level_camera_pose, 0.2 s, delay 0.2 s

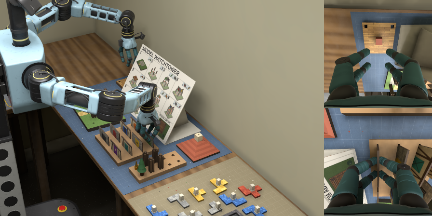R -58 1253 1726, 0 100 0, -85 0 -52, 0, tips 19 -6 129, 19 7 130, -19 6 130, -19 -6 130. L -161 1161 2225, 0 100 0, 52 0 -85, 34, tips 19 25 131, 19 -25 131, -19 -25 131, -19 25 131. Base. Camera 1305, 0 54 84, 100 0 0
R485813681500600500415500448000t500500500i500500500m500500500r500500500 L460790806500600500552500415034t500500500i500500500m500500500r500500500 B500500500

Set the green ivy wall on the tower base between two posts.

R483798684500600500418500442000t500527481i500459463m500459463r500540463
